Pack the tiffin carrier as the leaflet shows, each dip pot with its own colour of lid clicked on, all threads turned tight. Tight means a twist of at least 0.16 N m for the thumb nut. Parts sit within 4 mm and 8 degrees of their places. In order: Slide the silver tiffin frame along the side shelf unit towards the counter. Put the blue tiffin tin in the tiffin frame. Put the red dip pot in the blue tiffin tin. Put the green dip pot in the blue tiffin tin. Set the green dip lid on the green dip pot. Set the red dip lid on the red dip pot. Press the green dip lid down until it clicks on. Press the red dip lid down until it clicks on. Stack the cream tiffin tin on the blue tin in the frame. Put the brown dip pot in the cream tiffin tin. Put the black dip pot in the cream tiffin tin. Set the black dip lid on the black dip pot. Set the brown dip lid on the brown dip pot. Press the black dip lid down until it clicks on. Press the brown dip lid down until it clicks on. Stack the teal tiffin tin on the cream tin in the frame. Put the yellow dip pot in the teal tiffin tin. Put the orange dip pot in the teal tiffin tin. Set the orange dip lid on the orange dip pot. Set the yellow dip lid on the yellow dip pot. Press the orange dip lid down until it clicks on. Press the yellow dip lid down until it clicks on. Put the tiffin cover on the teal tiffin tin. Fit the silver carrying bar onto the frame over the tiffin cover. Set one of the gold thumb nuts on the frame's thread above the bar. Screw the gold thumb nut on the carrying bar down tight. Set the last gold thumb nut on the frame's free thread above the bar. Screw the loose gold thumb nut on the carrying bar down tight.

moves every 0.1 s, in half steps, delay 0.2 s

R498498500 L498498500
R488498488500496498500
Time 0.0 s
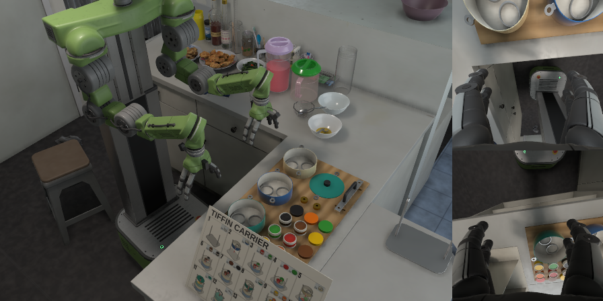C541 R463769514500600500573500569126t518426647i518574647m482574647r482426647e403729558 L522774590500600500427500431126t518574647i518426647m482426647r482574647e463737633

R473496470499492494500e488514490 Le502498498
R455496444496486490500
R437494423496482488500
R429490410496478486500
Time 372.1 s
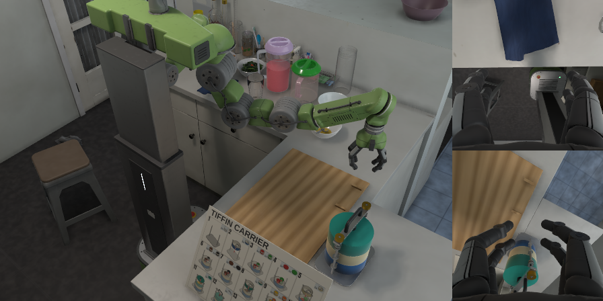C541 R606755519499600500598501479046t518469647i518531646m482531647r482469647e539719544 L459774713500600500575500433126t518574647i518426647m482426647r482574647e420739652

hold
hold
hold
hold
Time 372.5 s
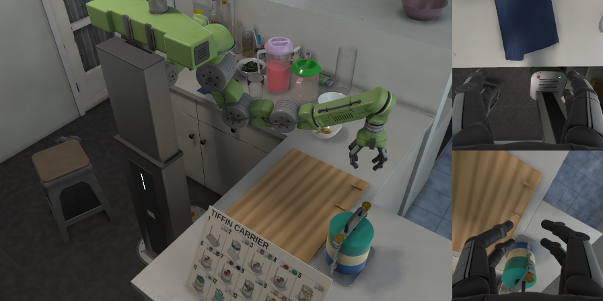C541 R607755520499600499598500480046t518469647i518531646m482531647r482469647e539720544 L459774713500600500575500433126t518574647i518426647m482426647r482574647e420739652

hold
hold
hold
hold
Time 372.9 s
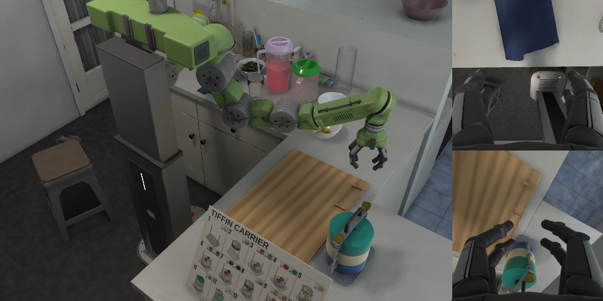C541 R607755520500600500598500480046t518469647i518531646m482531647r482469647e539720544 L459774713500600500575500433126t518574647i518426647m482426647r482574647e420739652

hold
hold
hold
hold
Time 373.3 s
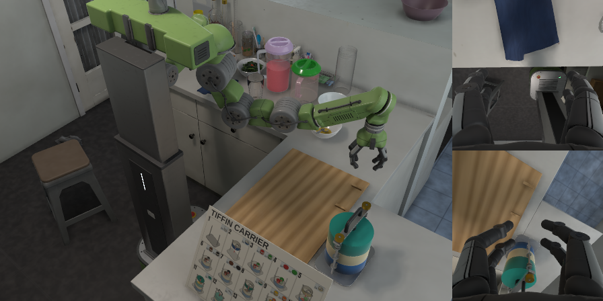C541 R607755520500600500598500480046t518469647i518531646m482531647r482469647e539720544 L459774713500600500575500433126t518574647i518426647m482426647r482574647e420739652

done
